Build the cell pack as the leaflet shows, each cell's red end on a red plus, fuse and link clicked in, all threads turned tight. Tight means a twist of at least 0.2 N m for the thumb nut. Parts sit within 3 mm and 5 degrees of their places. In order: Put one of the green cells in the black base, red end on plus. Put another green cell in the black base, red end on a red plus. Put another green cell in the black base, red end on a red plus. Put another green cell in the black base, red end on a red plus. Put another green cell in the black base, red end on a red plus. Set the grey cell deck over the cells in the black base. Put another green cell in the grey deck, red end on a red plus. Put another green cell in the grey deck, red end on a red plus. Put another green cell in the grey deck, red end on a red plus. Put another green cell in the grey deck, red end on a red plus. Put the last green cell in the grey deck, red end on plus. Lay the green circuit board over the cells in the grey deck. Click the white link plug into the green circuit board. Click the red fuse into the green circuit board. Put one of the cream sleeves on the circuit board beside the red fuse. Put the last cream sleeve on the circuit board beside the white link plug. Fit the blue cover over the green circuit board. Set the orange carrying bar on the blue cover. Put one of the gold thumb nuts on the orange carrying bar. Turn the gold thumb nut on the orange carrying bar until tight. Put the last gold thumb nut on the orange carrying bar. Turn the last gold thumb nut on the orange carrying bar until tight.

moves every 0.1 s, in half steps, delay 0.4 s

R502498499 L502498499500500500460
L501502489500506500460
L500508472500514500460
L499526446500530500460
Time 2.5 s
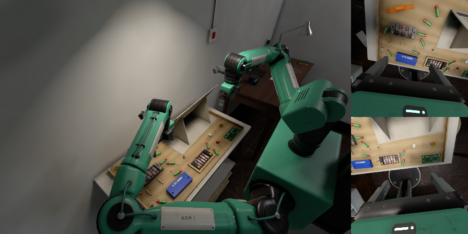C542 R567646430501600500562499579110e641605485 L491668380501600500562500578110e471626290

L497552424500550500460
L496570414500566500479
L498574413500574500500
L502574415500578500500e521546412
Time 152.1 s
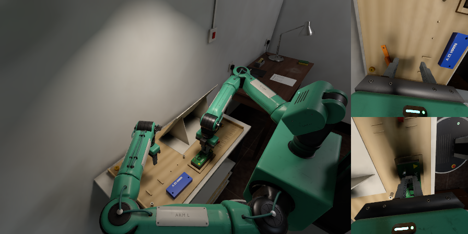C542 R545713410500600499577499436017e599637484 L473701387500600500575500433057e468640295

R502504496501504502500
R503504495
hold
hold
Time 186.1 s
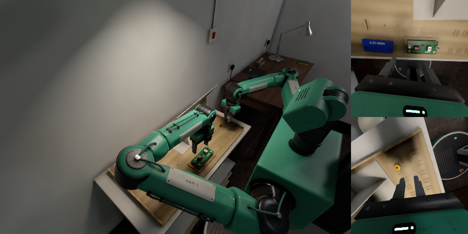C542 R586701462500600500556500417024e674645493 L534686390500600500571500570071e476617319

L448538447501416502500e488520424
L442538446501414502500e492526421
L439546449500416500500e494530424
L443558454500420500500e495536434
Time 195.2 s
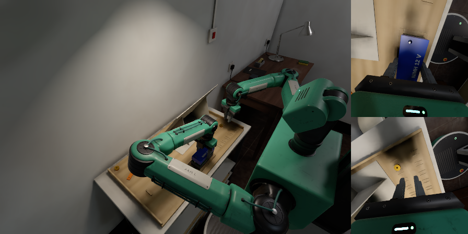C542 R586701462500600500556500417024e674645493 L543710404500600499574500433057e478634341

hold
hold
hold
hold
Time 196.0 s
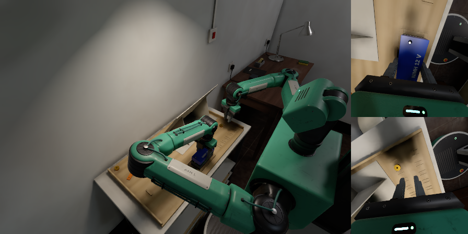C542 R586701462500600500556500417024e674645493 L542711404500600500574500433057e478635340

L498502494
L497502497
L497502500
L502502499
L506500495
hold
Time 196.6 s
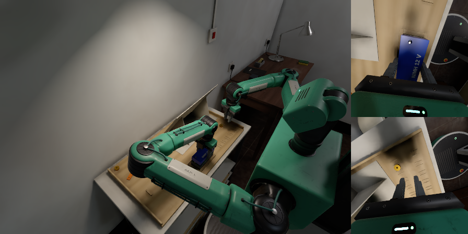C542 R586701462500600500556500417024e674645493 L542711404500600501574500433057e478635340

L500500497
hold
hold
hold
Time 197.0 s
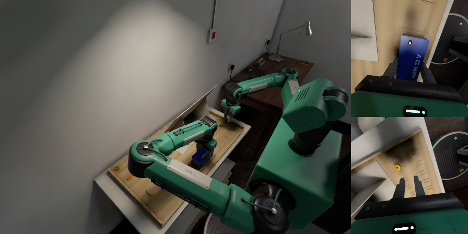C542 R586701462500600500556500417024e674645493 L543711404500600500575500433057e478635341

L500500497
L500504497
L500508497
hold
hold
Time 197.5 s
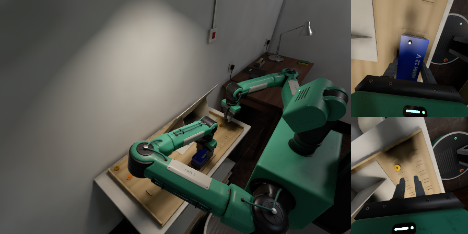C542 R586701462500600500556500417024e674645493 L543712404500600500574500433057e478635341

L500500497500500500512
hold
L500498497
L500490497
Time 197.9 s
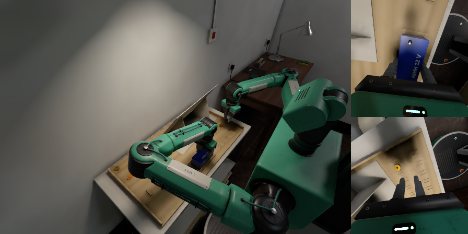C542 R586701462500600500556500417024e674645493 L543713403500600500574500433057e478636341

L500478497
L502472499
L502470499
L500478497
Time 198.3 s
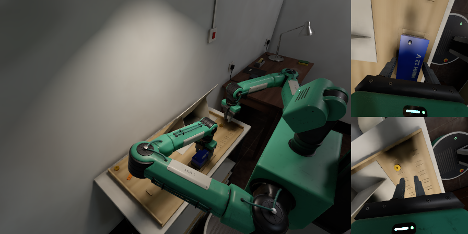C542 R586701462500600500556500417024e674645493 L543713403500600500575500433069e478636341

hold
hold
hold
L492482496500500500460
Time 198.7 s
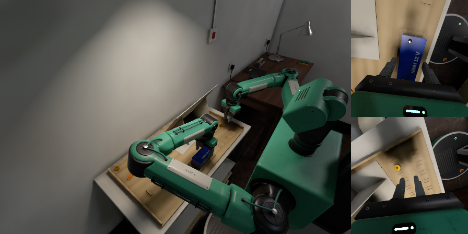C542 R586701462500600500556500417024e674645493 L543708404500600500574500433069e478633340

L475468495500500500460
L443466491500498500466e484486453
L413476484500494500500e476492431
L390488480500490500500e473500418
L383500478500486500500
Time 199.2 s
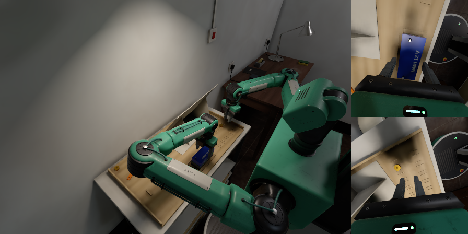C542 R586701462500600500556500417024e674645493 L542706403500600500574500433061e478632339

L376506479500482500500
L377512477500480500500
L380518478500478500500
L381524479500478503500e491518448
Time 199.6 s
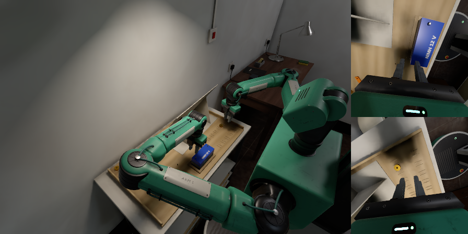C542 R586701462500600500556500417024e674645493 L525701401500600500577500436027e473631326

L381530479500478503500e494516458
L384534480500480500500e495522465
L382530481500482500500e496522470
L381522482501484502500e497518481
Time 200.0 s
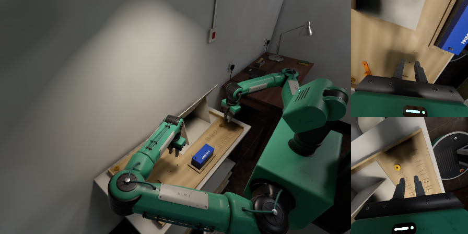C542 R586701462500600500556500417024e674645493 L499704397501600500585499448027e469635310

L384514482500490503500
L393514485500494503500
L419518490
L447520492
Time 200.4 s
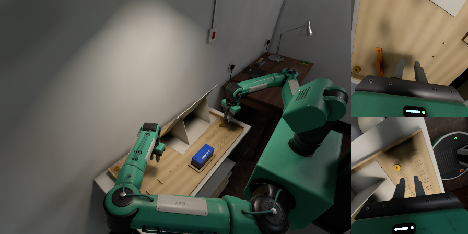C542 R586701462500600500556500417024e674645493 L474711393501600500592499461027e468639302

L476512496
hold
L502496499
L502496499
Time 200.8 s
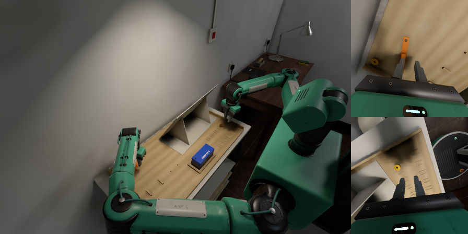C542 R585701462500600500556500417024e674645493 L451715390500600499594500466027e468643300

hold
hold
L503498500
hold
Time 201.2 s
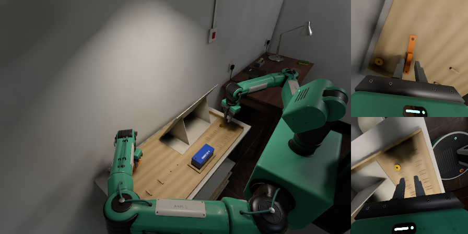C542 R586701462500600500556500417024e674645493 L448717390500600500594500466027e468644300

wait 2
L500512500
L500528500
L500536500e499516511
L500532497e499512508
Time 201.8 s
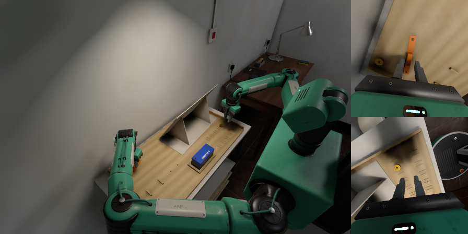C542 R586701462500600500556500417024e674645493 L448717390500600500594500466027e468644301

L500518497e499508508
Le499506506
hold
hold
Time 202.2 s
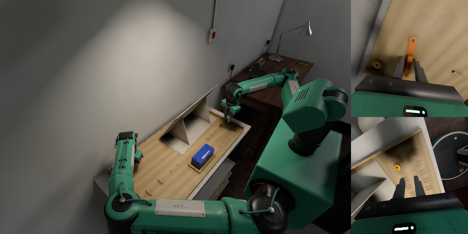C542 R585701462500600500556500417024e674645493 L448722390500600500594500466027e467646301

hold
hold
L502498499502500499481
hold
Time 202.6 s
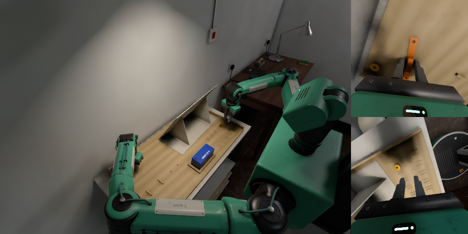C542 R586701462500600500556500417024e674645493 L448724390500600500594500466027e467647302

L502498499500500500500
hold
hold
hold
L516486500
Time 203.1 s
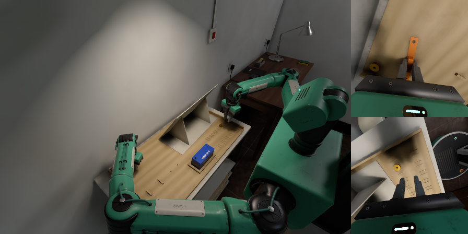C542 R586701462500600500556500417024e674645493 L448724390500600500594500466013e467647301

L538472502
L569466508500504500500
L596466512500510500500e502478506
L612468513500514500500e503476516
L619468515500516500500e503480519
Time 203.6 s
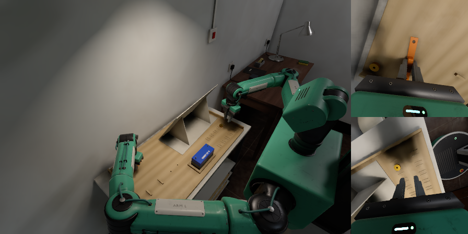C542 R585701462500600500556500417024e674645493 L449723390500600500594500466013e467647301

L619468515499516498500e503482529
L618468516499518498500e504482536
L618468519500518497500e506480545
L619466521502518499500e509480555
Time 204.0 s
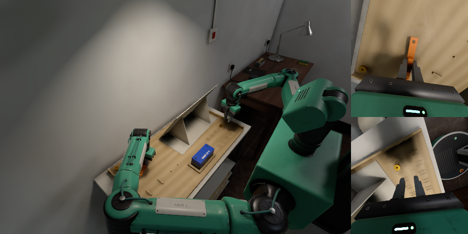C542 R586701462500600500556500417024e674645493 L464717392499600500592501462013e468642302

L619466521500518500500e512478561
L619466521500518500500e515480568
L616466521499518498500e518474568
L615468519500516497500
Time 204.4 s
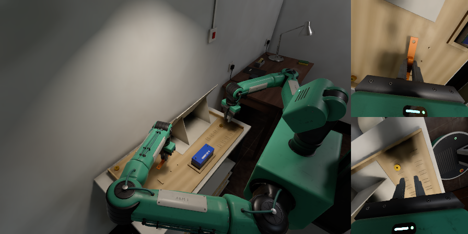C542 R586701462500600500556500417024e674645493 L493710397500600500586500449013e469637309

L613474517502512499500
L602484516500508500500
L576500513
L545514507
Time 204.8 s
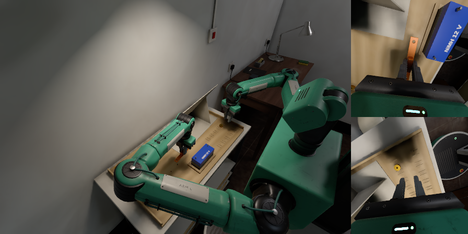C542 R586701462500600500556500417024e674645493 L518703401499600500579500438013e472632322

L520512502502500499500
hold
hold
hold
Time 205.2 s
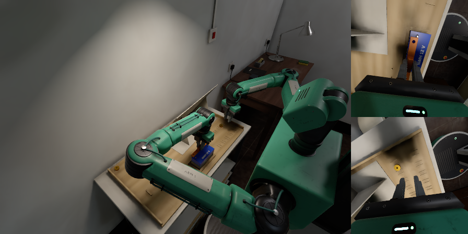C542 R586701462500600500556500417024e674645493 L539700405499600499574500433013e478629337

hold
hold
L499500496
hold
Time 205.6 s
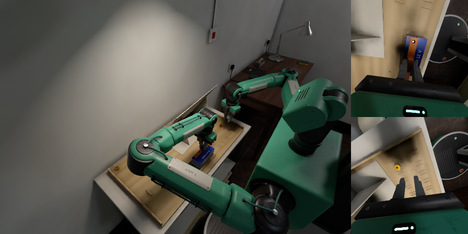C542 R586701462500600500556500417024e674645493 L541701406500600500574500433013e478630340

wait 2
L500502497
L499506496
L501506494
L500504497
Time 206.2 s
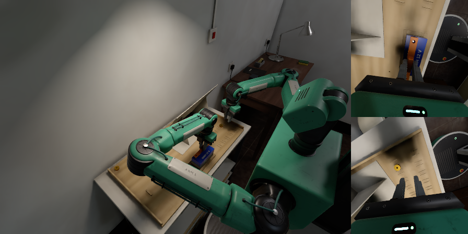C542 R586701462500600500556500417024e674645493 L541702405500600500574500433013e478630339

L502504499
L500506497
L500506497
L500504497
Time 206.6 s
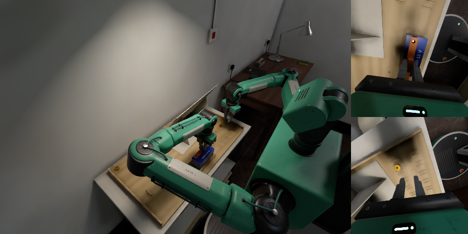C542 R586701462500600500556500417024e674645493 L541703405500600500574500433013e478631339

hold
hold
hold
L500502497
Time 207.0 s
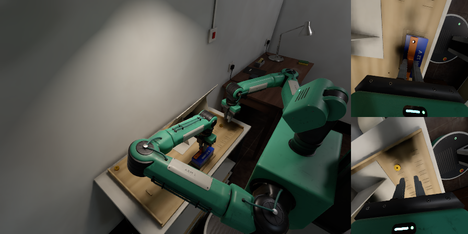C542 R586701462500600500556500417024e674645493 L541704405500600500574500433013e478632340

L500506497498500501500
L500510497e505498509
L502510499498500501500
L500512497497500503500
L500512497
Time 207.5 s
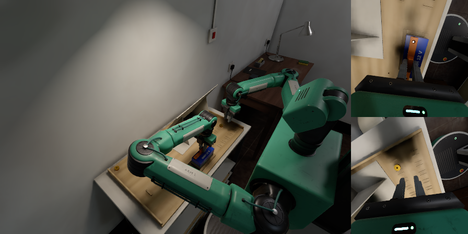C542 R586701462500600500556500417024e674645493 L541705405500600500574500433013e478632340

L500496497500500500500
hold
hold
hold
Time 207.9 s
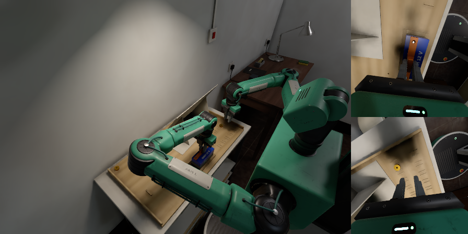C542 R586701462500600500556500417024e674645493 L541706405499600499574500433013e478631341

L502498499
hold
L502498499498500501500
L502496499495500504500
L502496499495498504500
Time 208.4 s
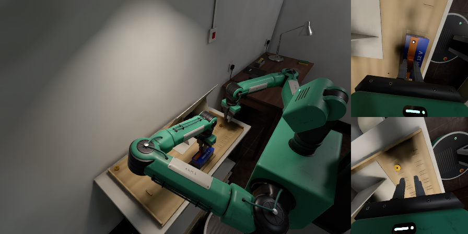C542 R586701462500600500556500417024e674645493 L541706405499600499574500433013e478631340

L500498500498496501500
hold
L502500499500500500500
L503500497500504500500
L503500497500506500500
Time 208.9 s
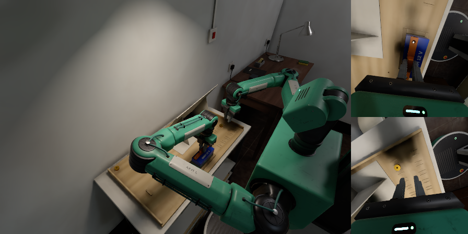C542 R586701462500600500556500417024e674645493 L541705405497600496575500434013e480630342

L502500496
L500500497502500499500
L500500497500498500500
hold
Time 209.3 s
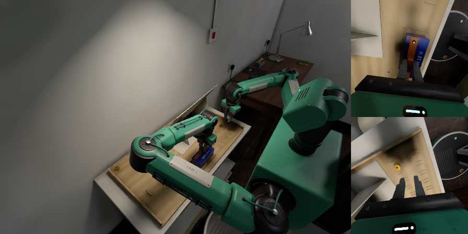C542 R586701462500600500556500417024e674645493 L541705405497600496575499434013e480631343

L500502497
hold
hold
L502504499
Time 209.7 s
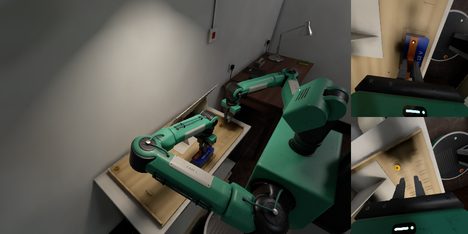C542 R586701462500600500556500417024e674645493 L541705405497600496574500433013e480631343

L502508499497500503500
L502512499
L502512499497500503500
L500500497502500499500
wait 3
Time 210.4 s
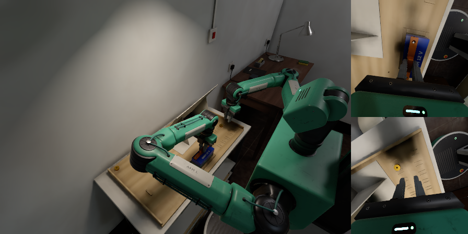C542 R586701462500600500556500417024e674645493 L541706405496600495574500433013e480631343

hold
hold
L500502500
L501502502
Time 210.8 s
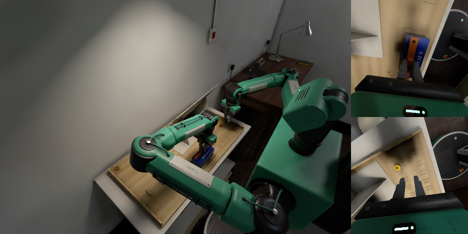C542 R586701462500600500556500417024e674645493 L541705405496600495574500433013e480631343

L500502497504500499500
L502502493
L498504494
L496502498
L502500499
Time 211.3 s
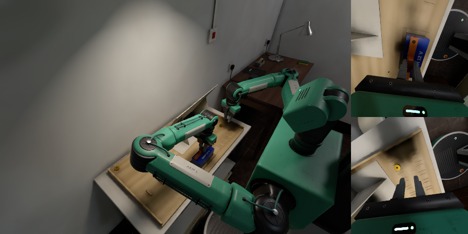C542 R586701462500600500556500417024e674645493 L541706405496600495575500433013e480631343

L507500499498500501500
hold
L502500499
hold
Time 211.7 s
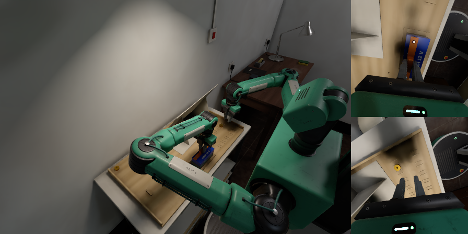C542 R586701462500600500556500417024e674645493 L541706405497600497575500433013e479631342

hold
hold
L500500497500500500500
L500502497495500504500
L500504497494500505500
